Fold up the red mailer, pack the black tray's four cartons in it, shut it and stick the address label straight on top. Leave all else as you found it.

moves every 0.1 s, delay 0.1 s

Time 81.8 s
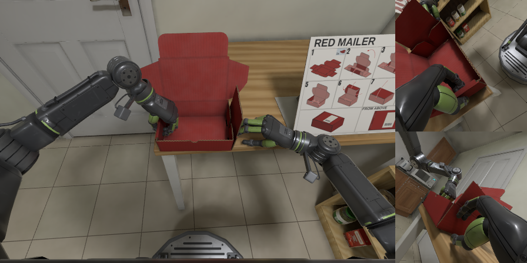C554 R534623334422558525445418519038t515519625i523571625m507574625r490540566l478539559e605612247 L471627340478598501402478503003t515466624i522447623m505447622r490457556l478458551e403585295 E500554

R498480508501494503500
R498493503i501505501
hold
Ri501504500
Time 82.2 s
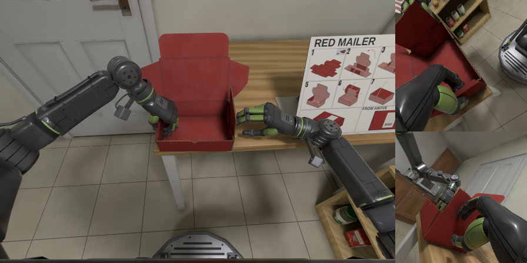C554 R534616336419555519447416514041t515519624i523576626m507575625r490540566l478539559e604611256 L471627340478598501402478503003t515466624i522447623m505447622r490457556l478458551e404585295 E500554

R497499502
R490495505500501499500
R482491510499500497500
R477495511498498492500e500492521
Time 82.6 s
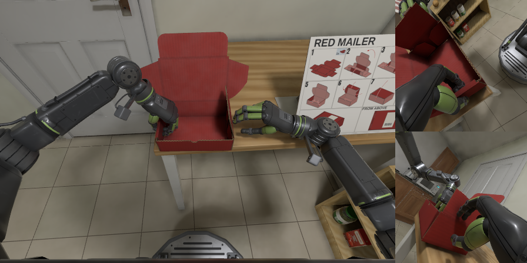C554 R532615338419556520446417514041t515519624i524574625m507575625r490540566l478539559e604611257 L471627340478598501402478503003t515466624i522447623m505447622r490457556l478458551e403585295 E500554

R475501511498496488500e502488525
R481504508498494486500
R489505505497493485500i500502501
R493505503498492484500i500497500
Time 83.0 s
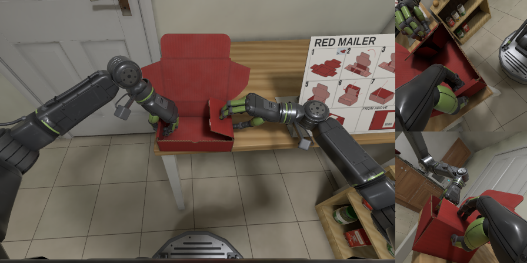C554 R524615341429569512432428511043t516518624i524579626m507574625r490540566l478539559e604606267 L472626340478598501402478503003t515465623i522447623m505447622r490457556l478458551e404585295 E500554

R492505501498492483500t500503500i499498500m500499501
R493505500499492483500t500508499i499497499m500497500r500501498l501500498
R493505499499492483500r500500497
R492506499499493483500t500506499r500500497l501500497
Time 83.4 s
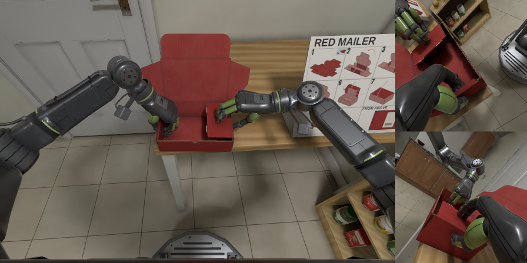C554 R523617341447585503415447503039t515520624i523576625m506574625r490540565l479539558e604598277 L472626340478598501402478503003t515465623i522447623m505447622r490457556l478458551e403585295 E500554

R492507499499495483500t500504500m500499500r500500497
R492510499499498482500t499503500i500501500r500500497l500500498
R492512499499499481500t499505499r500501498l500501498
R493513499499499481500t499506499i500499500r500501498
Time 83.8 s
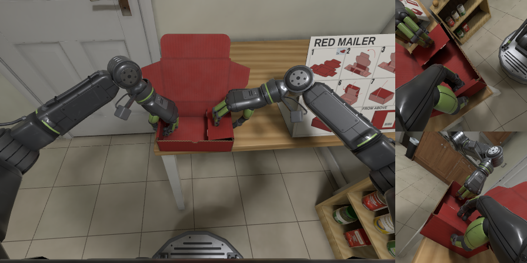C554 R522618341470595500405470499040t516519624i523576625m506572623r490540561l479539555e603592285 L471626340478598501402478503003t515465623i522447623m505447622r490457556l478458551e403585295 E500554

R494513499499500481500t500507499m500499501l500501499
R494512499499500481500e490487516
R495508500500500482500m500498500r500500501l500500501
R497504500500500489500t501509499i500499500
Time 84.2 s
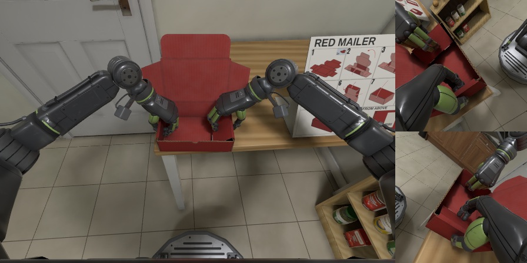C554 R521622341497600500400497499039t515519624i523575625m506572624r490541560l478541554e599587292 L472627340478598501402478503003t515465623i522447623m505447622r490457556l478458551e404585295 E500554

R499503499t500511499i500498500m500497500
R501502499t500512499i500497500m500496500
R501501499t501512498i500497500m500495499
R501501500t501513497i500496499m500492498
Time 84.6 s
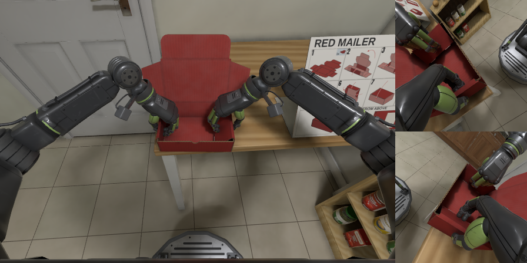C554 R522622340504600500400504499034t515523624i523572625m506572625r490541561l478540555e598585294 L472627340478598501402478503003t515465623i522447623m505447622r490457556l478458551e404585295 E500554

R501501500t501513497i500495499m500492498
Rt501513497m499492498
R500501499t501514497i500496500m499493498
R501501500t501515497i500496500m500493498r500501499l501500499
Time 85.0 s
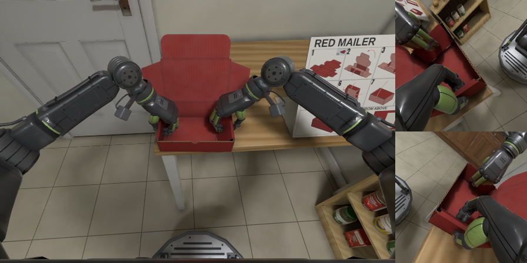C554 R523623340504600500400504499025t515527623i523568624m506567624r490541561l478540555e598585294 L472627339478598501402478503003t515465623i522447623m505447622r490457556l478458551e404585295 E500554

R501500500500500501500t502515496i500496499m500492497
R501500500500500502500t502516496i499494499m500491498l500500499
R500500500t502516495i499494498m500491497
Rt502516495i499494499m500491497r499500499
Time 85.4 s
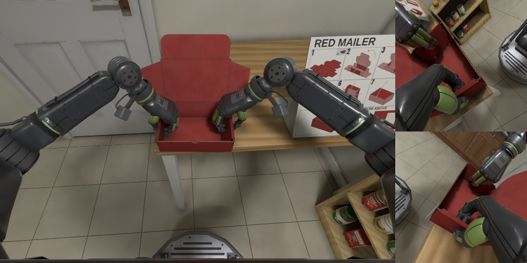C554 R525623341503600500400503499015t515533623i523564624m506563624r490542560l479540554e599585293 L472627339478598500402478503003t515465623i522447623m505447622r490457556l478458551e404585295 E500554

R498500499t502517495i500494499m499491497
Rt502518494m499491497l500500499
Rt502520493i499494498m499490496r500500499
R498500500500499505500t502521492i499493497m500489495
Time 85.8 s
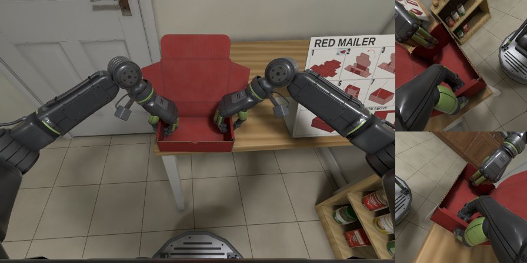C554 R525623340503600500400503499011t515535623i523561624m506560624r490542559l478540553e600585293 L472627339478598500402478503003t515465623i522447623m505447622r490457556l478458551e404585295 E500554

R499500500500499512500t503523491i499492497m500489495l501501499
R499500500500500516500t503524491m499489495r500501499
R499500499500500518500t503524490i499494498
R498500499500500515500t503524490i499494498m499490495
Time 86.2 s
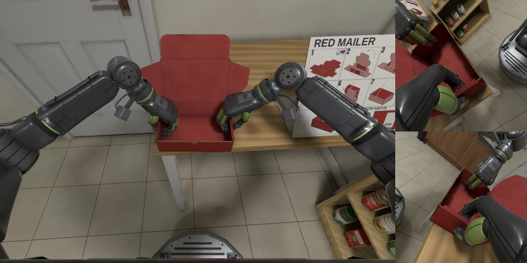C554 R525623341486599500401486499004t515537622i522557622m506556623r490542558l479541552e602588289 L471627340478598501403478503003t515466624i522447623m505447622r490457556l478458551e403585295 E500554

R496500500i499493498r500500499
Rt503525489i499492497m500488494l500500499
Ri499491497m500487493
Rt504527488r500501499
R494500500500500498500t503522491i500494498m500490495
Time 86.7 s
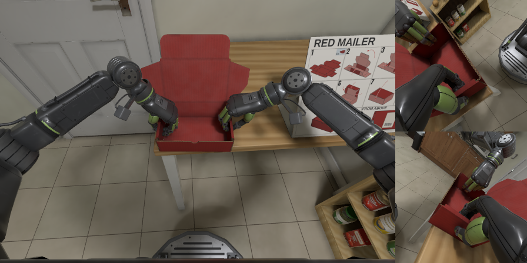C554 R526623341477597500403477499004t515538622i522557623m505557623r490542557l478541552e604590286 L471627340478598501403478503003t515466624i522447623m505447622r490457556l478458551e403585295 E500554

R493500500500500492500t502518493i500496498m500492495r500501499
R494506499500500487500t501515495i500498499m500493496
R496516498500500486500t501513496i500499500m500494497
R498526497499500486500t501511496m499495498
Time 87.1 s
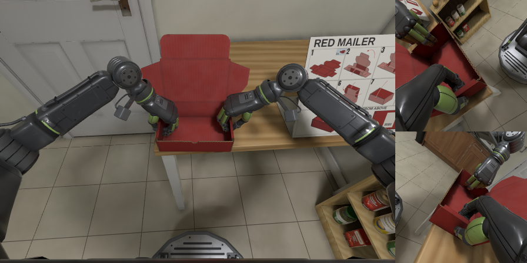C554 R525623341489599500401489499004t515538623i523557623m506556623r490543556l478541551e602588289 L471627340478598501403478503003t515466624i522447623m505447622r490457556l478458551e403585295 E500554

R499531498499500487500t501510497i500499500
R501533498498500490500t501512496i499500500m500498500
R503531497t501512496i500501500m500499500
hold
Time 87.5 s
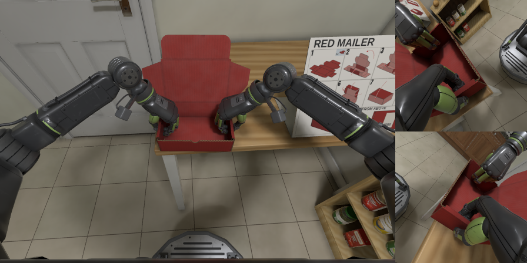C554 R525626342505600504400505499006t516535624i523557623m506555622r490543552l478541551e600586293 L472627341478598501402478502003t515465623i522447623m505447622r490457556l478458551e404585296 E500554

R500501503499500500500 L500501503500500500500
hold
R499503503t500513496i500499500m500496499
hold
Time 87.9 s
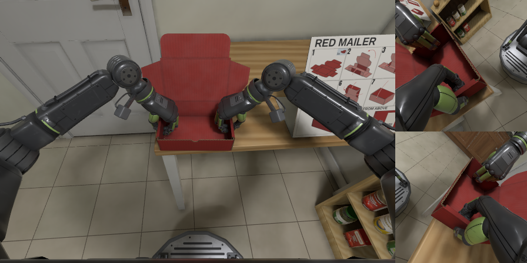C554 R526625342507600506400507499006t516536623i523558623m506557623r490543554l478541551e600586292 L472626340479598501402479502003t515465624i522447624m505447622r490457556l478458551e404585295 E500554

hold
R499501498t501516494i499497499m500495497 L501501499t503470487i499511496m501508496
R499500498t501517494m500494497 L501500500t503473489i499509496m501506497
R499498498499502501500t501518494i499496499m500493497 L501497502500502500500t502475490m500505497
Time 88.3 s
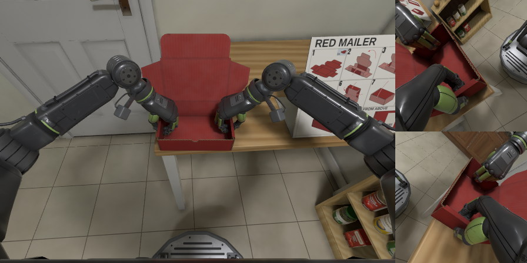C554 R526625342507600505400507499006t516536623i523557624m506556623r490544555l478541551e600586292 L472626340479598501402479502003t515465624i523446624m505447623r490457556l478458551e404585295 E500554

R500495498500504501500i500497499 L501495505500504500500t501476491i498508497
R500494498500507501500m499493497 L502494511500507500500t501478492i498508497m499505498
R500495499499510501500 L503494516500510500500t501479492m500505498
R499497499499513501500 L504496521500513500500i499507497
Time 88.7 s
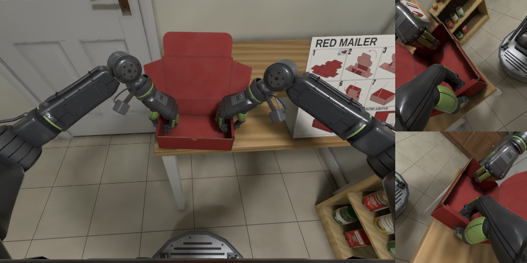C554 R526624341507600504400506505005t516537624i523557624m507556624r490544556l478541551e601585291 L472625343479598502403479508004t515465624i523446624m505446623r490457556l478458551e406584296 E500554

R499498499500514500500 L505498525501515500500t502480492
R498498499500515500500 L507498526501515500500m500505497
R497499499500515501500 L507498525500515500500t501480493
R496500499501514501500 L507499523501514500500
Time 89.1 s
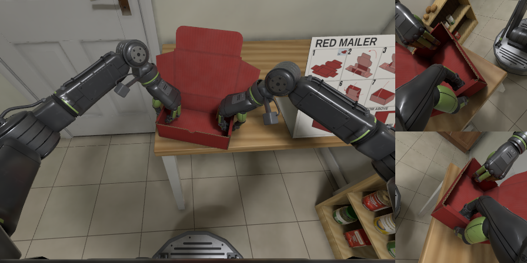C554 R526624341508600502403507525005t516537624i523557624m506556624r490544556l478541551e603586289 L473625353480598506406479527004t516465624i523446624m506446623r490457556l478458551e416581303 E500554

R496501499501512500500 L507501519501512500500m499504498
R497503499500508500500 L506502513501509500500
R497504500500505501500 L504503507501506500500
R498504500 L502503502
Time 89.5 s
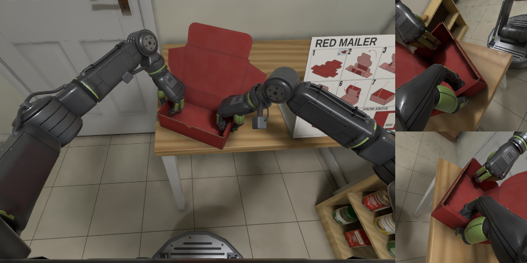C554 R525625341508600501409507541005t516537624i523557624m506556624r490544556l478541551e603587288 L475626362481598509412479543004t515465624i523446624m505446623r490457556l478458551e427576308 E500554

R498504499t501518493 L502503500
L502504500
R498504499499500500500
Ri500498500
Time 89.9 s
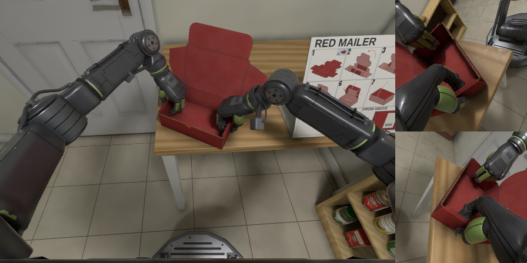C554 R525625342507600502410506543005t516536624i523556623m506556624r490544555l478541551e603587288 L475626364481598510413478545004t516465624i523446624m505446623r490457556l478458551e429576310 E500554

hold
Rt501514495i500499499m500495497 Lt501485495i499504499m500502499
Rt500505498i500500499m500498499 Lt500495499i500501500m500501500
Rt500499500i500501500m500501500 Lt500501500i500499500m500499500
Rt500497500i500503500m500503500 Lt500503500i500497500m500497500
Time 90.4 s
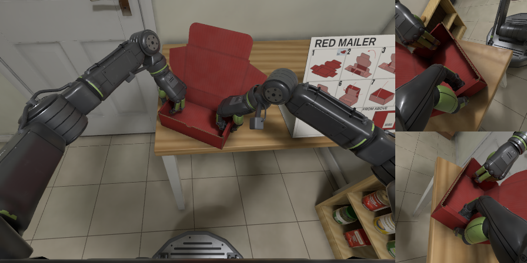C554 R525625342508600501410506543006t516535624i523557623m506556623r490544555l478541551e603587288 L475627364481598510413478545005t516466625i523446624m505446623r490457556l478458551e429576310 E500554

Rt500496500i500506501m500506501 L500500499t500504499i500495500m500494500
Rt500491499i500509501m500510501r500498505l500499502 Lt499508499i500488501m500487502r500502505l501502504
Rt499491499m500509501r500496507l501498505 Lt499508499i501486501m501487502r500501504l500501503
Rt499495500i501505501m500506501r500498508l500499504 Lt499504500i501487501m501493502r500502507l501502505
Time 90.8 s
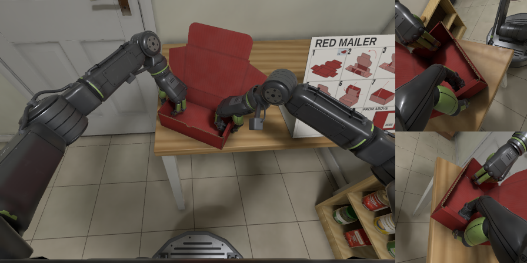C554 R524626341507600501410506543018t516529624i523563624m506562624r490543555l478541552e603587288 L476627363481598510413478545018t516472624i523439624m505439623r490458557l478459552e429576309 E500554

Rr500499508 Lt500500501i501492500r500500505l500501503
Rt500501501i500502501r500499508l500500502 Li500499500r499500505l500500503
R501505499m500501500r499500512 Li500504500r499500505l500500503
Rr499500512l501500502 L500500500i500505500r500501502l501500502
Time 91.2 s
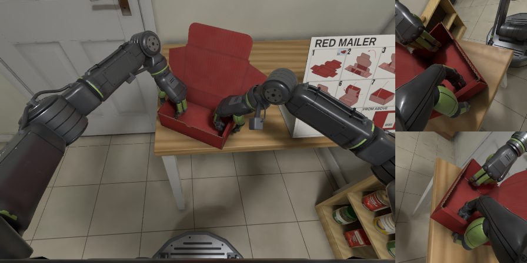C554 R524625342507600502410506543029t515524624i524568625m506568625r490540560l478540556e603587288 L476627364481598510413478545032t515476625i524426625m506431625r490459564l478460557e429577309 E500554

R502503499r499502512 L500497500
R502489499r500502510l501500502 L500481500l501500501
R502474499498501501500t500497500i500503500m500503500r500502509 L499465500499500499500t500501499i500499500m500498500
R502466496499503506500 L496463499497498493500
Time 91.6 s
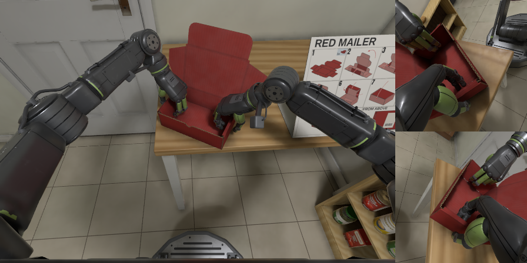C554 R525622342508600502410506543029t515525625i523569625m506569625r490540571l479540558e603586289 L476624364481598510413478545029t515476625i524430625m506431625r490460566l479461559e429575310 E500554

R504466492500506509500t500496500i500504500m500504500r500500497 L494469498494495487500t500502499i500497500m500496500
R505469490501509508500r500499495 L492476498492493485500t500502500
R504469490501512505500t500497500i500502500m500503500 L489480497493493486500t500503500i499497500m500496500
R503468489501515501500t500498500r500500498e507485501 L477480489496492492500t500503500m500498500e471501490
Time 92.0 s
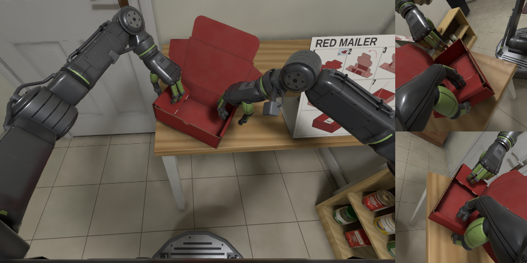C554 R526608339498600502414497551037t515521625i523573626m506573625r490540571l479540559e608583286 L474611363496600502408496540036t515479624i524428625m506427625r490460566l479461559e425572309 E500554

R501467488500517498500t500498500i500502500m500502500r500500498 L466478480499490498500i500498500e455502482
R500466487500518497500r500500498 L460480472500490501500t500501500
R500466487500518496500t500498500i500502500m500502500r500500498 L459485468500492501500t500501500i500499500m500499500
R500467486500518496500r500500498 L459489467500493501500i500499500
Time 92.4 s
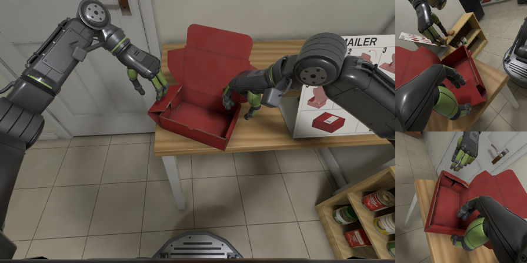C554 R527594334499600503429497571041t515519625i523575626m506575625r490540568l479540559e609576288 L462602356503600499404503527041t515482624i524425625m506425625r490460566l479461559e408573302 E500554

R500468485500518497500t500498500i500502500m500502500 L459492467500494501500t500501500i500499500m500499500
R499469485500518497500 L459493466500495501500i500499500
R499471485500517497500e485474519 L460494466500496501500t500501500i500499500m500499500
R499482490500510498500e491479511 L460496465499496501500t500501500i500499500
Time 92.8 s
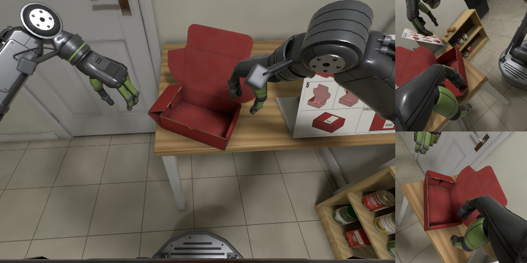C554 R528580329505600503451500587045t515517625i523577626m506578625r490540567l479540559e604568296 L444598341502600500402502518043t515482624i524424625m506424626r490460566l479461559e390575287 E500554

R500494496500503499500 L460497465499496501500t500502500i500499500m500499500
R501499499 L461498465500496501500i500499500
L464498468500496501500t500501500
L478498480
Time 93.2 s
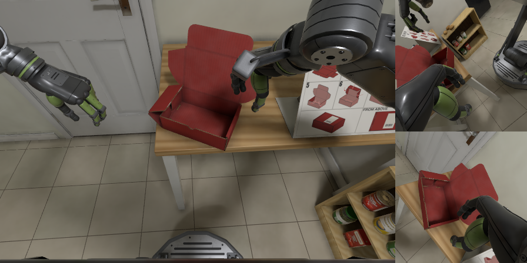C554 R528576326507600503460500591046t515517625i523577626m506578625r490540567l479540559e603562299 L426597326500600500401500511046t515484624i524423625m506423626r490460566l479461559e376571267 E500554

hold
hold
L502499500
hold
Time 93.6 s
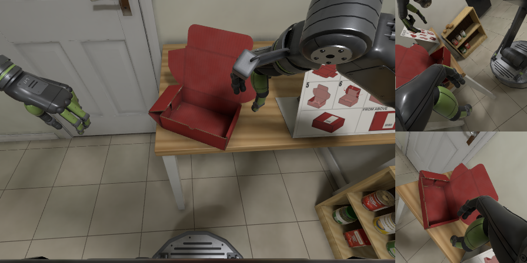C554 R528576327507600503459501591046t515517625i523577626m506578625r490540567l479540559e603562299 L420597322500600500400500509046t515484624i524423625m506423626r490460566l479461559e372568261 E500554

hold
R501498497 L501498498
R501498496 L501498497
L501498497
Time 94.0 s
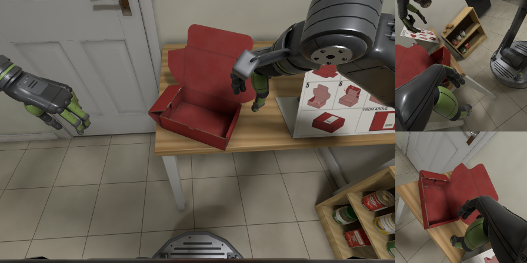C554 R528576326507600503459501591046t515517625i523577626m506578625r490540567l479540559e603562299 L420597321500600500400500509046t515484624i524423625m506423626r490460566l479461559e372568261 E500554

hold
hold
hold
B504504495
B512514484
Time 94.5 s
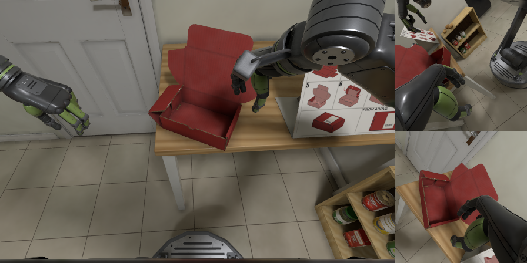C554 R528576326507600503459501591046t515517625i523577626m506578625r490540567l479540559e603562299 L420596321500600500400500509046t515484624i524423625m506423626r490460566l479461559e372567260 E500554

B522525470
B531533459
B537538452
R499500503 B538540451
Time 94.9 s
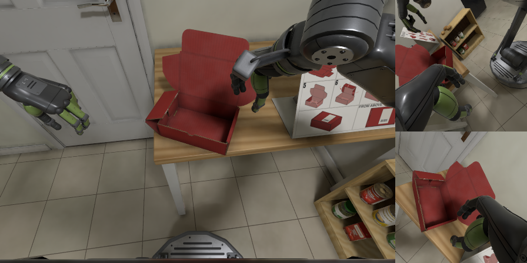C554 R527576326507600503459500591046t515517625i523577626m506578625r490540567l479540559e601562300 L420596321499600501400499509046t515484624i524423625m506423626r490460566l479461559e371567262 E500554

B534536455
B527529464
B517519477
B507507490
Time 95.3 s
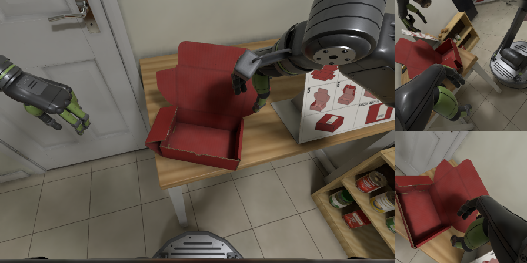C555 R529576325507600502459501591046t515517625i523577626m506578625r490540567l479540559e605562297 L421597320500600499400500509046t515484624i524423625m506423626r490460566l479461559e374567259 E500554

hold
hold
hold
hold
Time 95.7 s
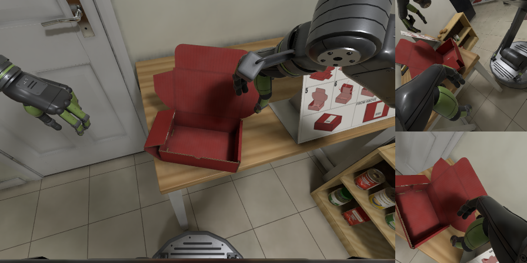C554 R528576325507600503459500591046t515517625i523577626m506578625r490540567l479540559e603562298 L421596320499600500400499509046t515484624i524423625m506423626r490460566l479461559e371567260 E500554

hold
hold
hold
hold
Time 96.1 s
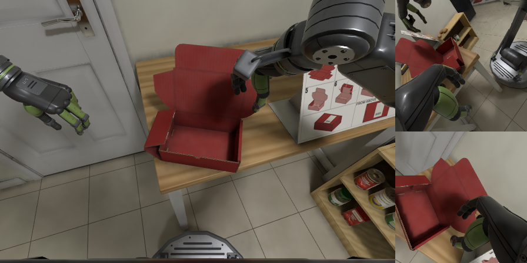C554 R528576326507600502459501591046t515517625i523577626m506578625r490540567l479540559e603562298 L420597321500600500400500509046t515484624i524423625m506423626r490460566l479461559e372567260 E500554

hold
R502504496500492501500m500499500 L505504505499500493500t500501500i500499500m500499500
R504510494499485501500t500501500i500499500 L509510511499500487500t500502500i500498500m500498500
R505514494499482501500 L513512512499500485500
